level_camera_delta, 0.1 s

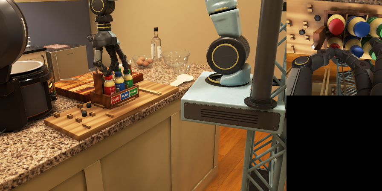R -172 282 1102, -2 100 -3, 64 4 77, 0, tips 0 -9 173, 30 90 178, 0 6 176, -30 90 178. Camera 470, -2 34 94, 100 5 0

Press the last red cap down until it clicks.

R500495500500500499501t500528485i500504498m500457470r500503498
